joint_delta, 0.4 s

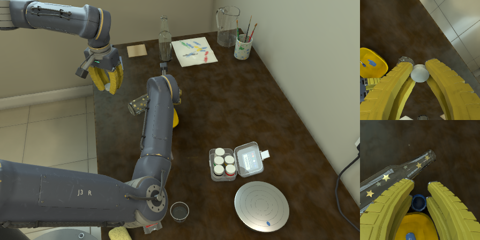R joints 37 22 -45 84 58 -68 -161, 716 -97 41, 51 38 -77, 60 -80 0, 21. L joints 66 17 -77 98 109 -122 137, 545 9 152, 0 0 -100, -32 95 0, 19. Camera 144 -645 832, 50 43 -76, 65 -76 0

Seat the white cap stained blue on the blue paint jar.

R514521509568532429557491 L500500500500500500500496
